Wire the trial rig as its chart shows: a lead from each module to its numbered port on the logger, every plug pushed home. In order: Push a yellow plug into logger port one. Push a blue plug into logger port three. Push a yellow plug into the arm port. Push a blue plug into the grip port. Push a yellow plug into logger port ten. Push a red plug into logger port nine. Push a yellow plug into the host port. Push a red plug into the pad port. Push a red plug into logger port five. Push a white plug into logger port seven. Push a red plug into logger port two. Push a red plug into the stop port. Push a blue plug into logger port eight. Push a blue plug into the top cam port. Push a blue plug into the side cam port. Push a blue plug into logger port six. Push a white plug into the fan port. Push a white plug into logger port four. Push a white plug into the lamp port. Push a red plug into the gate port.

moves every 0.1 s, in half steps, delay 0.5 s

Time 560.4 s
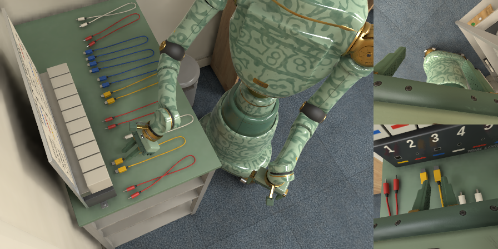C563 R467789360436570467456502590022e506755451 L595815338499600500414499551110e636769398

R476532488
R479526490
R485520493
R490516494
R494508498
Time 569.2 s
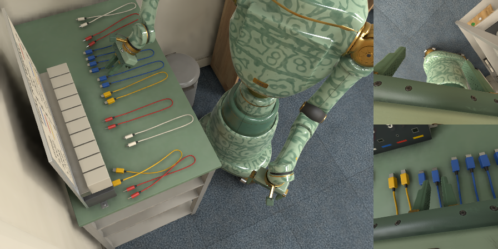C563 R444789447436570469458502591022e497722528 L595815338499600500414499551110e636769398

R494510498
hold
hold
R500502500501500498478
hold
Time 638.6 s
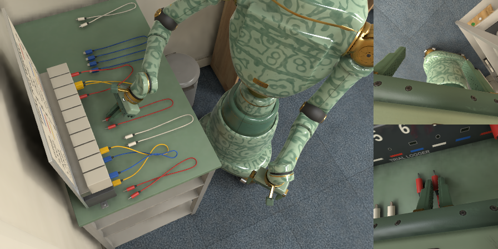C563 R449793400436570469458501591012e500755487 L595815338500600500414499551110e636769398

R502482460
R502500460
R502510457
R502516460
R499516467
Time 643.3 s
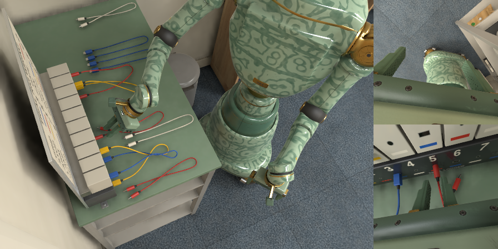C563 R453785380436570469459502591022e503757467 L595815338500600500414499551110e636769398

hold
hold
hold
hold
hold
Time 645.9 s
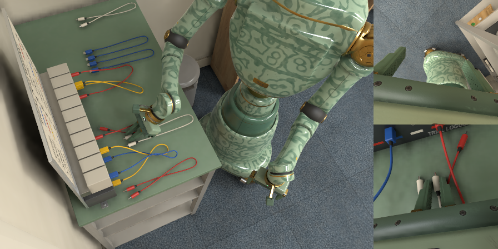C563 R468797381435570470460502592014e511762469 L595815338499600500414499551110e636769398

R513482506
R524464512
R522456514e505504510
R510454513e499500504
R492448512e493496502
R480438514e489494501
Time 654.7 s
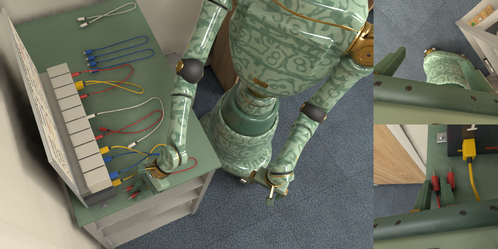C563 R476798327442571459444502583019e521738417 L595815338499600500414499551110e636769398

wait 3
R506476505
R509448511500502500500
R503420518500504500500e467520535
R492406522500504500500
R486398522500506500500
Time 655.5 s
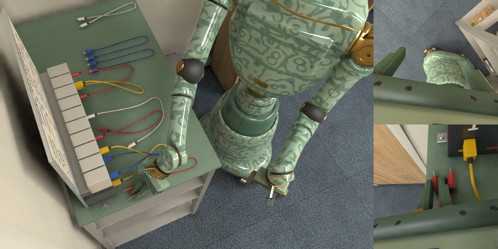C563 R476798327442571459444502583012e521738417 L595815338499600500414499551110e636769398

R486402522502506501500
R487416521502506501500
R486434522
R481454528500508500500
R477470536500510500500
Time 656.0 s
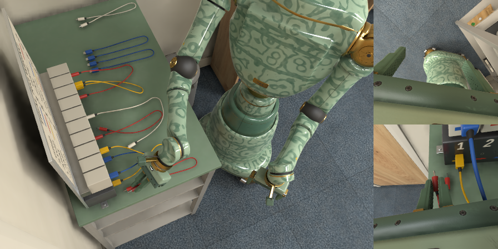C563 R476780330442571460445502584012e514743425 L595815338499600500414499551110e636769398

R475486542502512501500e487508521
R474498543500512503500
R478514539500510500500
R481528531500508500500
R487546521
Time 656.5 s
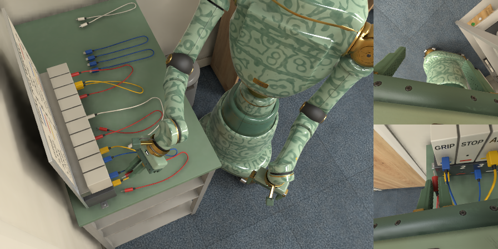C563 R472763337440571463450502586011e512743427 L595815338499600500414499551110e636769398

R491560513500502500500
R494578513500502500500
R494586513500502500500
R494574510
R493550505
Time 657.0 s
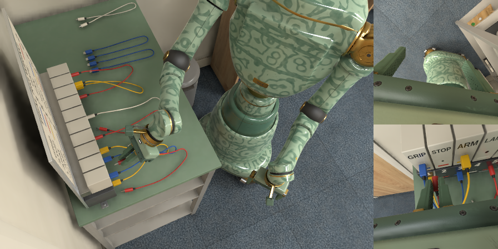C563 R466767347436570469457502590011e510747433 L595815338500600500414499551110e636769398

R489532501
R483520496
R485508495
hold
R502498501500502500500
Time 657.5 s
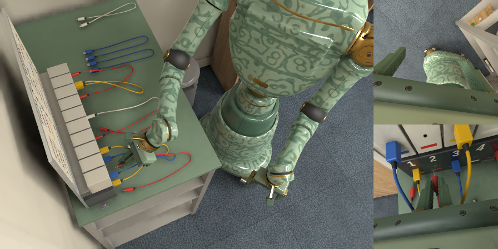C563 R464785349436570470459501591011e511750437 L595815338500600500414499551110e636769398

Re494496500
R500500500500500500500
R500500500
hold
R500498500
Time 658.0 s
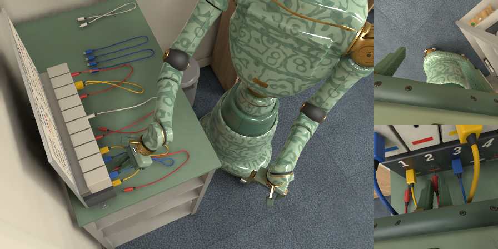C563 R461789348436571470459502591011e510749436 L595815338500600500414499551110e636769398

R496498499
R490498497
R487498494
R485498493
R485498493
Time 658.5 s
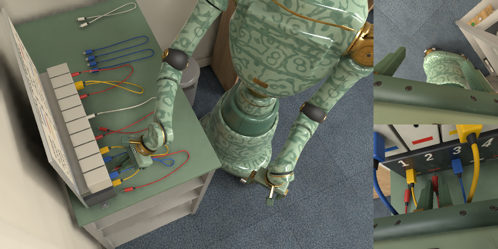C563 R462789348436571470459502591011e509749436 L595815338499600500414499551110e636769398

R485500495
R484500494
R480500493
R480500493
R477500493
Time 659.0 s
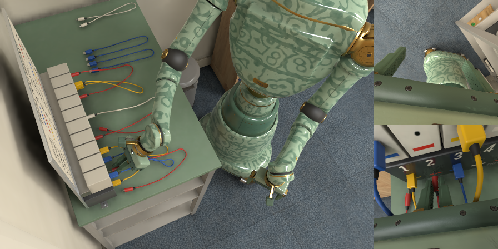C563 R458789346436571470459502591012e508746434 L595815338499600500414499551110e636769398

R480500493
hold
R488500498
R493500499
R499500502
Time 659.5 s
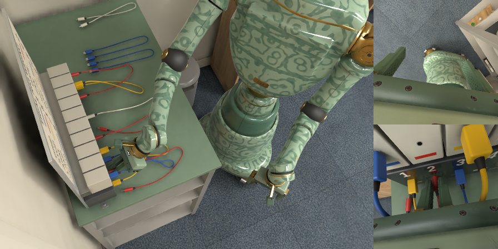C563 R456789345436571470459502591012e508744431 L595815338499600500414499551110e636769398

R502500504
hold
R503498503
hold
hold
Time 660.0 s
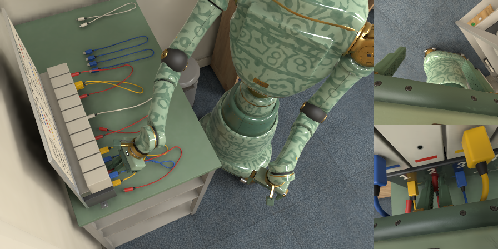C563 R456789345436571470459502591011e508745432 L595815338499600500414499551110e636769398

R503498503500500500510
hold
hold
hold
R505488504
R512464508
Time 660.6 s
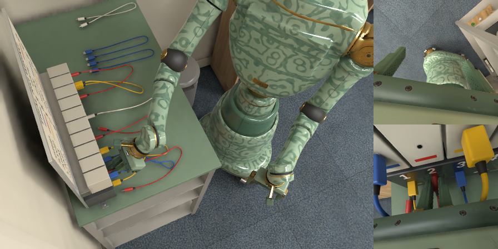C563 R456789345436571470459502591012e508745432 L595815338500600500414499551110e636769398

R515434513499502502500
R508410515499504502500
R501406517500504500500e490494502
R499418517501504498500e490492499
R498436524500506500500e496498502
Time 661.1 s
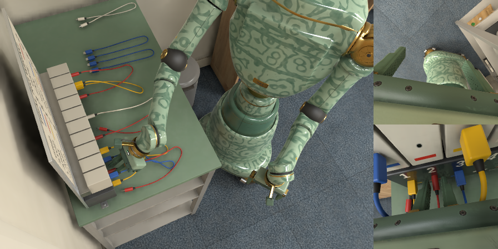C563 R457787346436571470459502591022e508746434 L595815338500600500414499551110e636769398

R497454534500510500500e502506507
R494474550500516500500e505514515
R493492567500520500500e509526526
R492516580500524500500e512534539
R492542590502526501500
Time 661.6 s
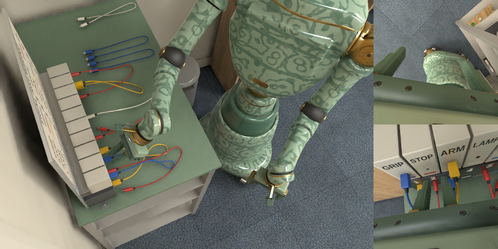C563 R458766350435570471461502592022e506746435 L595815338500600500414499551110e636769398

R490562592502526501500
R492574590500524500500
R492574583500522500500
R493568576500522500500e509524555
R496550554500516500500
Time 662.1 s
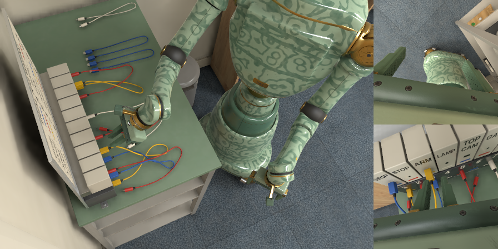C563 R457764366432571481476503597022e509753444 L595815338500600500414499551110e636769398

R498524527
hold
hold
hold
R486516501
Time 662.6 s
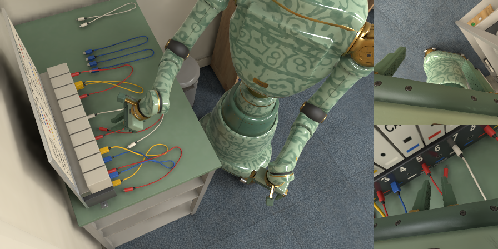C563 R455782388429570495496503600022e511761459 L595815338499600500414499551110e636769398

R472532499
R466542500
R466540500
R472534499
R479528500
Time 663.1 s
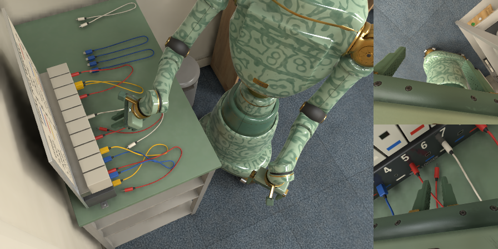C563 R453785389429570496497502600022e511761460 L595815338499600500414499551110e636769398

R484522500
R487516500500500500500
R492508501
hold
hold
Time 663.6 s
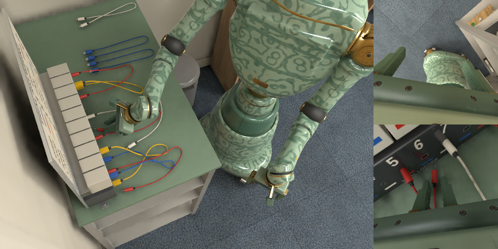C563 R445795389429571497498502600021e507758459 L595815338499600500414499551110e636769398

R502500501500500500479
hold
hold
hold
hold
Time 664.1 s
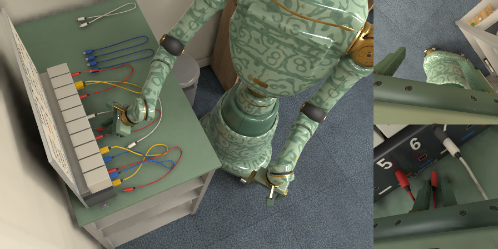C563 R443797389429570497498502600021e506758459 L595815338500600500414499551110e636769398

hold
R517480499
R534458500
R543442502e516510503
R541440501
R532436490502498501500
R522430480500494500500
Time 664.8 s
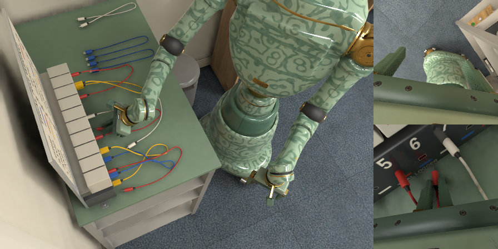C563 R445796389429571497498502600012e507758459 L595815338500600500414499551110e636769398

R515420470500492500500
R513416464500490500500e498484456
R514426456502490501500e493480452
R513444451502488501500
R515464436500482500500
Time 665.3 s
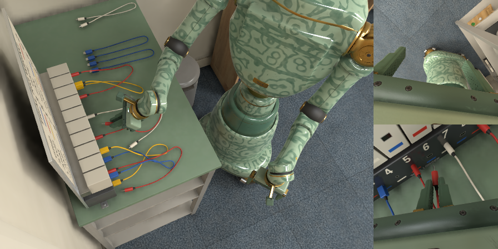C563 R454780387429570495495502600012e511760457 L595815338500600500414499551110e636769398

R519478422498476499500
R523486412500474500500
R525490409500474500500
R522496424497478500500
R515504445497482500500
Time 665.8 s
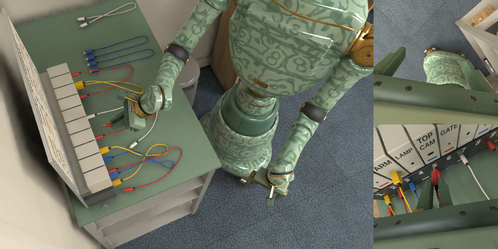C563 R458764375430570487484501599012e511756446 L595815338500600500414499551110e636769398

R511516462500486500500
R508524472500490500500
R504526480e494494498
R499520486e491492498
R491510489500498500500
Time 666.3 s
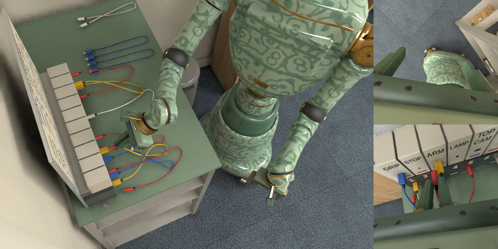C563 R463762355434570474464502593012e509749436 L595815338500600500414499551110e636769398

R487504491
R488500495
hold
hold
hold
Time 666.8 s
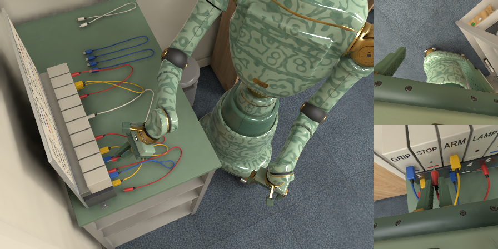C563 R463768349435570471460501592012e508747434 L595815338500600500414499551110e636769398

R494498498498500499500
R488498495500500497500
R484498494
R484500494
R481500492500498500500
R481498492
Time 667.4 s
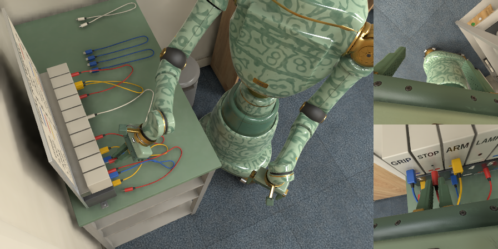C563 R462768348435570471460501592012e507746434 L595815338499600500414499551110e636769398

R481498494
R487500497499500502500
hold
R490500497499500502500
hold
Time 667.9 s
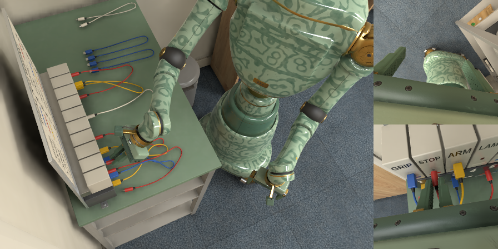C563 R459768347437572471459502591012e506743432 L595815338499600500414499551110e636769398

hold
R488500495
R484500494
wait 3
R494500498
R502500501
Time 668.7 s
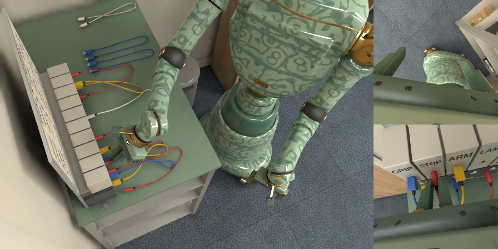C563 R458768347438573471459502591012e506743432 L595815338499600500414499551110e636769398

R503500503
hold
hold
hold
R503500503500500500510
hold
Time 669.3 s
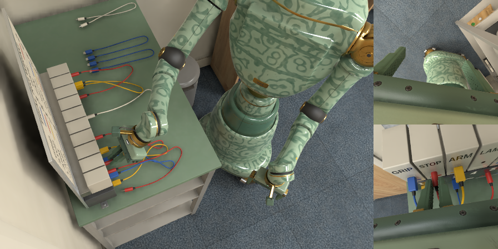C563 R458768346437572470459502591012e506743432 L595815338500600500414499551110e636769398

hold
hold
R500496500
R506482502
R512470508499500502500
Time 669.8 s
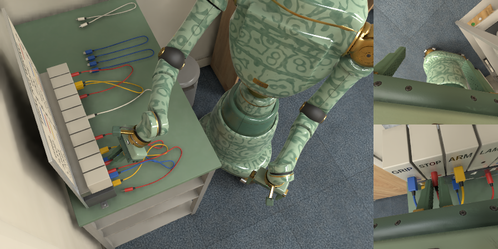C563 R458768347437572470459502591022e506744433 L595815338500600500414499551110e636769398

R511472515497500503500
R505482522
R496494539
R489500556
R483502582502502501500e481528568
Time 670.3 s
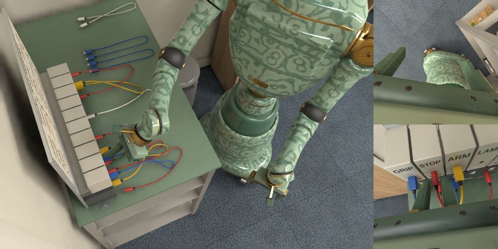C563 R460765347437571470459502591022e506744433 L595815338500600500414499551110e636769398

R478504602
R475504613500502500500
R474506614
R474504614501504498500
R475504613e486504603
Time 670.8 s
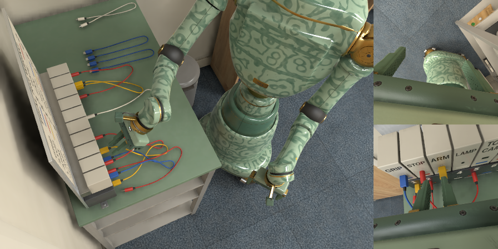C563 R458763360436570469459502591022e504750443 L595815338499600500414499551110e636769398

R474506614
R472506616500502500500
R474506617500504500500
R475506615
R475508615
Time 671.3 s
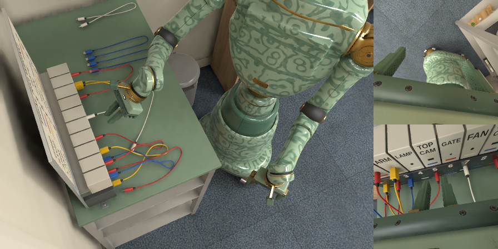C563 R452763389435570470460502592022e500755470 L595815338499600500414499551110e636769398

R474508614
R474510614502502501500
R476514611502504501500
R478524600
R481534587
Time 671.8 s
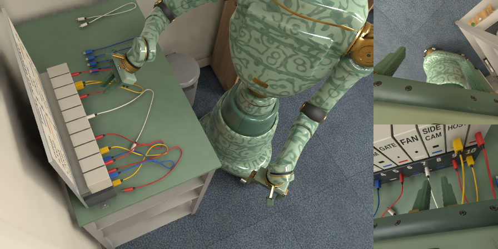C563 R445765418435570471461502592022e500749501 L595815338499600500414499551110e636769398

R484556571
R489574559501502498500
R491582548
R495574540
R498546524
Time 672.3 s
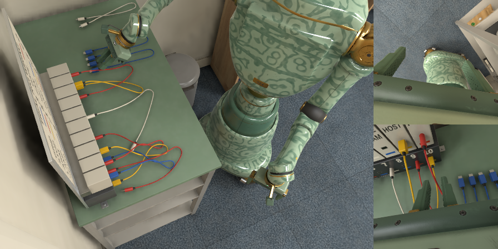C563 R439770444434570471462502592022e510742523 L595815338499600500414499551110e636769398

R501516508
hold
hold
R484514497
R470528493499500502500
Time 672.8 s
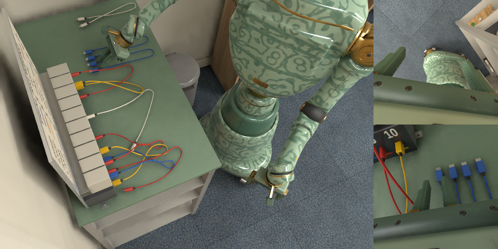C563 R436788456434570472463502593022e518744527 L595815338500600500414499551110e636769398

R468532491
R478528492
R484522494
R488516495
R493508496
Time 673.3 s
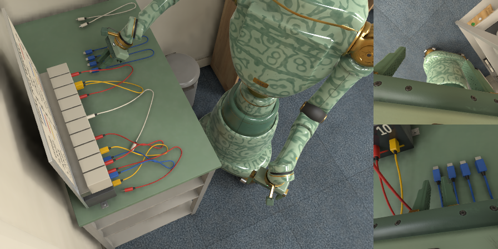C563 R433791455434570472463502593022e517745525 L595815338499600500414499551110e636769398

hold
hold
R500500500500500500479
hold
hold
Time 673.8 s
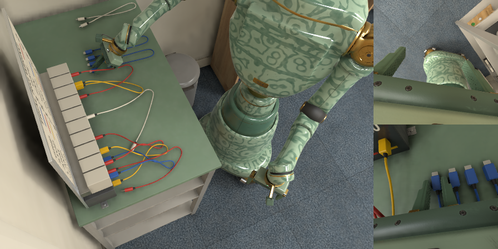C563 R429796454434569472463502593022e515747522 L595815338499600500414499551110e636768398

R500502500
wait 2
R507476501
R511448499
R512424486
R508414472
R504406464e463476497
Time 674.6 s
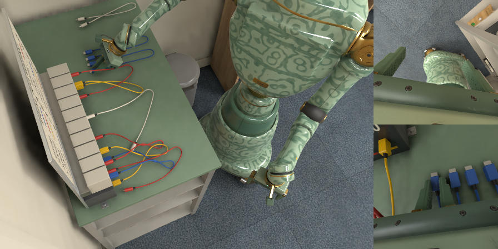C563 R429796454434569472463502593015e514747522 L595815338499600500414499551110e636768398

R502402460
R504410461500498500500
R504424461
R502448454500498500500
R504470443500498500500
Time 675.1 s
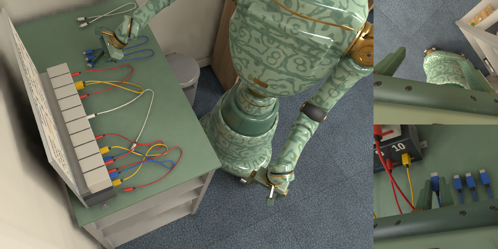C563 R432778449434569472463502593015e511743523 L595815338500600500414499551110e636769398

R507486424500498500500
R508494410500496500500e448492440
R509498413e457498437
R508502426
R507512443497496500500
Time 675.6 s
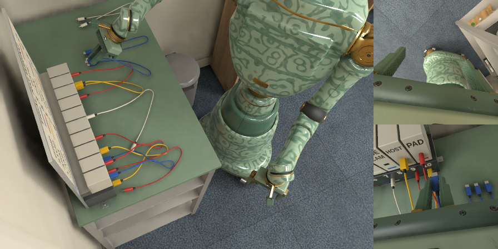C563 R433761438434570472461501592015e500738517 L595815338500600500414499551110e636769398

R505526457
R505544473
R504558480
R503578487500498500500
R502588488
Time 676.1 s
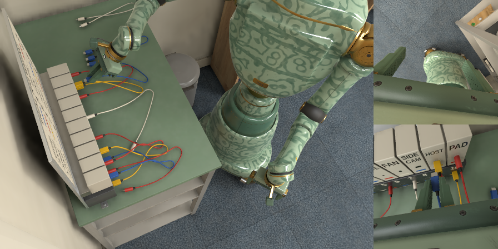C563 R435762418435570471460501592015e491740502 L595815338500600500414499551110e636769398

R501574490
R499552492
R491532492
R484522491
R487510494
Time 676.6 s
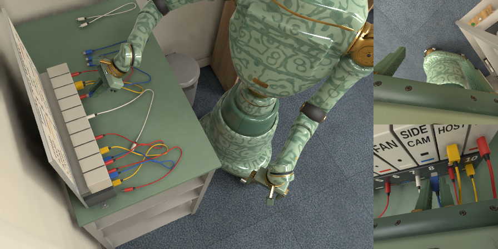C563 R435779412435570470459502591015e495747497 L595815338500600500414499551110e636769398

hold
hold
hold
hold
R497500497501500498500
